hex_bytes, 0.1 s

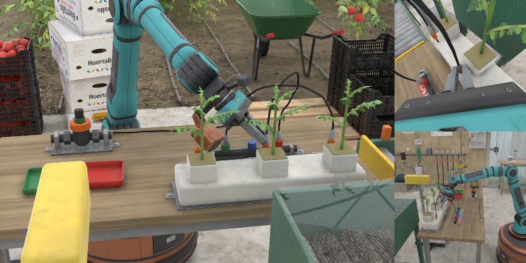R 156 582 1192, 71 66 -24, -32 0 -95, 11. Camera 705, 0 43 90, 100 1 0

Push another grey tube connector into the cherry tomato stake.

8018017DB800800800CA8
